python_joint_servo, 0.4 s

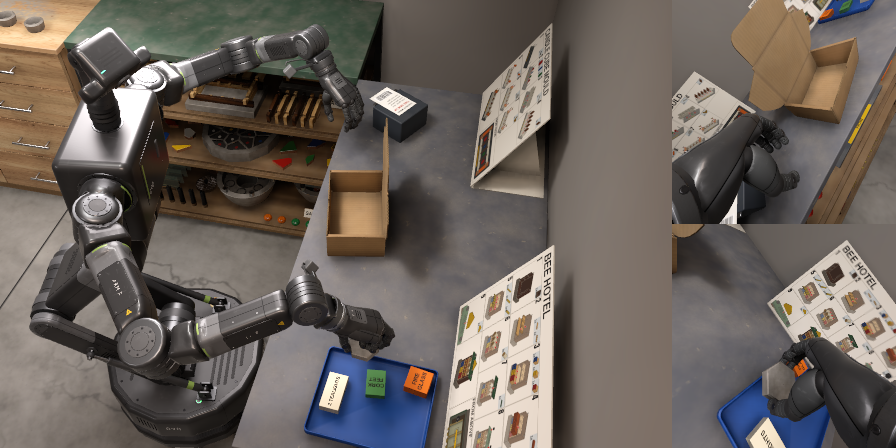R joints 78 62 -60 81 74 -66 4, 591 -414 85, 4 -5 -100, 98 21 3, 51, tips 15 13 125, 23 79 125, 6 79 125, -10 42 56, -22 41 51. L joints 75 52 -47 98 81 -82 0, 526 234 136, 0 0 -100, -76 65 0, 44, tips 15 -17 124, 21 -76 126, 4 -77 125, -12 -77 122, -28 -79 109. Torso joints 266. Base. Camera 573 -1115 1250, -3 66 -75, 100 3 -2
right.servo_j([1.358, 1.078, -1.052, 1.418, 1.293, -1.148, 0.063])
right.gripper.move(0.051)
right.move_thumb(0.015, 0.013, 0.125)
right.move_index(0.023, 0.079, 0.125)
right.move_middle(0.006, 0.079, 0.125)
right.move_ring(-0.010, 0.042, 0.056)
right.move_little(-0.022, 0.041, 0.051)
left.servo_j([1.305, 0.899, -0.824, 1.714, 1.419, -1.423, -0.003])
left.gripper.move(0.044)
left.move_thumb(0.015, -0.017, 0.124)
left.move_index(0.021, -0.076, 0.126)
left.move_middle(0.004, -0.077, 0.125)
left.move_ring(-0.012, -0.077, 0.122)
left.move_little(-0.028, -0.079, 0.109)
torso.move(0.266)
base.move(0.000, 0.000, 0.000)

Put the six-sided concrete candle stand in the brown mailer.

right.servo_j([1.374, 1.000, -1.055, 1.669, 1.145, -1.245, 0.382])
right.gripper.move(0.036)
right.move_thumb(0.016, 0.026, 0.123)
right.move_index(0.023, 0.074, 0.125)
right.move_middle(0.006, 0.073, 0.124)
right.move_ring(-0.010, 0.042, 0.057)
right.move_little(-0.021, 0.040, 0.052)
left.move_index(0.021, -0.076, 0.125)
